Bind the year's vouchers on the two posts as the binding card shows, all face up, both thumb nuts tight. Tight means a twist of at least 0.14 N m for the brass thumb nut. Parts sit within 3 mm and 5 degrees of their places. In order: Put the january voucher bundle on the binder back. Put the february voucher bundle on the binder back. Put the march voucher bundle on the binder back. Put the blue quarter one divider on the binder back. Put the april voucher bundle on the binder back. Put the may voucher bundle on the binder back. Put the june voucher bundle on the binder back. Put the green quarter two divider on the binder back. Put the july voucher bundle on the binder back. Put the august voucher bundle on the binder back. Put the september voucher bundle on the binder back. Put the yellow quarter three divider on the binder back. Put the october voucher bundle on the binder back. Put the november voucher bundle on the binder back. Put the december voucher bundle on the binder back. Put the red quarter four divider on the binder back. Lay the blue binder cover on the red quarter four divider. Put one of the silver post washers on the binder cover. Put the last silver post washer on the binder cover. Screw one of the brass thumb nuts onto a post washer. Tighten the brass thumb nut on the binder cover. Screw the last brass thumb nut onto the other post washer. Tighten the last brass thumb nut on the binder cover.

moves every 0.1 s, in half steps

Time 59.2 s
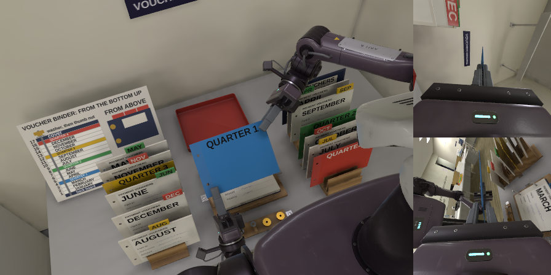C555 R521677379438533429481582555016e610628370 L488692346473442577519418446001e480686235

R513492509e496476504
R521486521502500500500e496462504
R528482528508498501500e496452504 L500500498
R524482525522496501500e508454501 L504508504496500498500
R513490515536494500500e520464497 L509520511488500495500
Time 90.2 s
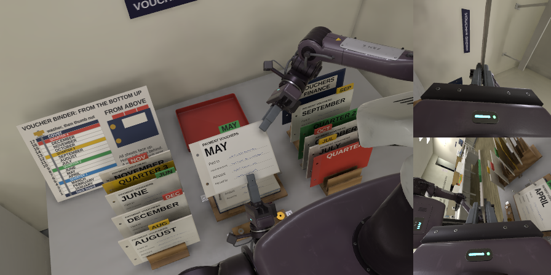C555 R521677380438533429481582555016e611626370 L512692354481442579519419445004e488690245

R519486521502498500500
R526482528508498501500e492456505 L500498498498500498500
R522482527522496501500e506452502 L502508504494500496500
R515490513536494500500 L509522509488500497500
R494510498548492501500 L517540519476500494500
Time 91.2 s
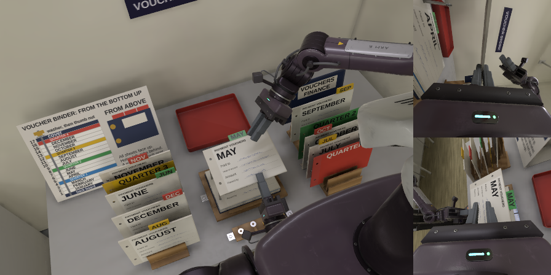C555 R513691380445572458471530591016e615620370 L520714366475485596505401485004e495690246

R432588466548494501500 L517560519473502492500
R436584468542494501500 L511546509486500495500
R442576474528496500500 L504530504494500496500
R453564479514498501500 L500514500
R469544486506500500500 L498506498
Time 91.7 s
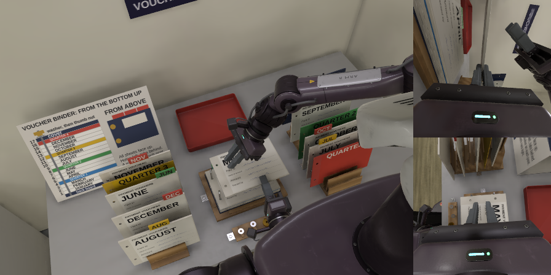C555 R497713374446582480467501594016e603629371 L523725369476500597499400500004e499690249

R481526489 L498500498500500502500
R492510495
R498504494
hold
hold
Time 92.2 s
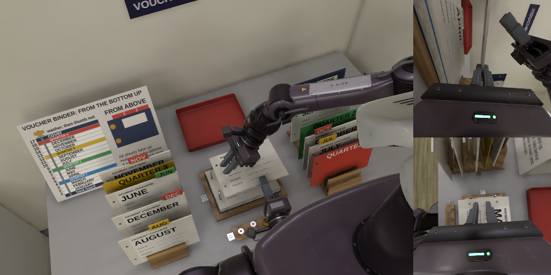C555 R494717372446582481467500594016e600631371 L523726369476500597500400500004e499690249

L500498498
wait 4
R500498500
hold
hold
hold
R490494495498500502500 L494500494
R477486491494500506500 L486502493
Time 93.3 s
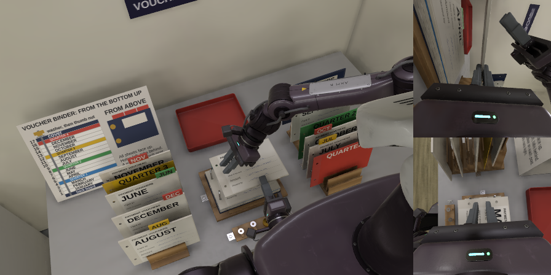C555 R494716373445581481467500594016e600631371 L523726369475500597500400500004e498690249

R459474485489502513500 L477506489
R441464480483502517500 L475508490
R428458477479502519500 L483508491
R424454477479502519500 L492506495
R428454479479502519500 L496508496502500498500
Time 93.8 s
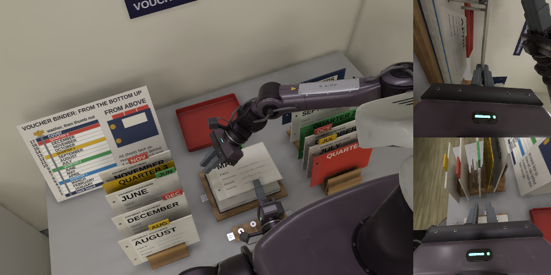C555 R477707368433568470468510594016e594635370 L518728367476500597500400500004e496690247

R437458480481502519500 L498508498504500496500
R455470485487502515500 L500510498505500488500
R473482490493502508500 L500512498507498482500
R488490495 L500510496507500482500
L500506496505500486500
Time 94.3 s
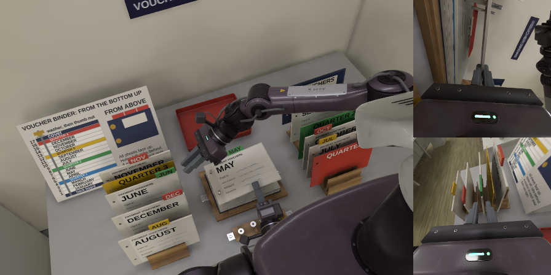C555 R466700365426557464468517593016e588638369 L518731367475499597487401495004e498690248

hold
L500500498502500498500
hold
hold
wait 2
R494504492 L500498498502500500540
